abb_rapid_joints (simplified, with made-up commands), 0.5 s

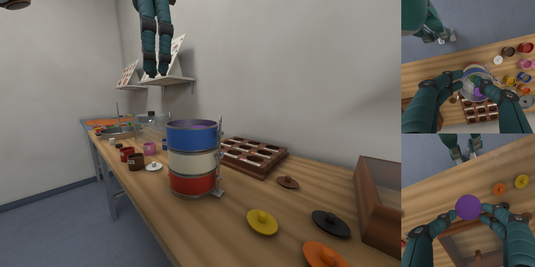R joints 97 51 -66 114 102 -95 12, 371 -84 186, -1 -1 -100, 30 95 -1, 42, tips 0 -29 145, 12 31 146, -12 28 146. L joints 96 98 -55 127 -58 103 132, 291 305 287, -1 1 -100, 26 96 1, 17, tips 0 18 146, 12 -16 147, -12 -17 147. Torso joints 484. Base. Head 46 14. Camera 173 67 231, 68 70 -25, 72 -70 0
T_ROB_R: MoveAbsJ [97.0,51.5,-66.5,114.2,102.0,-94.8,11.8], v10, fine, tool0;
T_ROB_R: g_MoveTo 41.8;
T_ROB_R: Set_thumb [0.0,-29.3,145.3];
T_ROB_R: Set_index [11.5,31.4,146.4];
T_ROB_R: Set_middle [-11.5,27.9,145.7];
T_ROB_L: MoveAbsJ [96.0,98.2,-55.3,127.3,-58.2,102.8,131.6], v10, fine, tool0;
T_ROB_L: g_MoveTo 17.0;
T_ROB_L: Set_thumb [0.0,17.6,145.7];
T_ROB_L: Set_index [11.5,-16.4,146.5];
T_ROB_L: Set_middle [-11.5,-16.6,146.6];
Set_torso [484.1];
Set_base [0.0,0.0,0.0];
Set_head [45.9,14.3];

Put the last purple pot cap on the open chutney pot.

T_ROB_R: MoveAbsJ [104.9,32.6,-66.0,95.8,102.1,-98.0,3.9], v300, fine, tool0;
T_ROB_R: g_MoveTo 26.9;
T_ROB_R: Set_thumb [0.0,-26.8,144.6];
T_ROB_R: Set_index [11.5,27.6,146.4];
T_ROB_R: Set_middle [-11.5,28.5,145.4];
T_ROB_L: MoveAbsJ [95.9,98.3,-55.3,127.3,-58.2,102.7,131.5], v10, fine, tool0;
T_ROB_L: g_MoveTo 16.8;
T_ROB_L: Set_thumb [0.0,17.5,145.7];
T_ROB_L: Set_index [11.5,-16.3,146.5];
T_ROB_L: Set_middle [-11.5,-16.9,146.6];
Set_head [45.8,14.3];
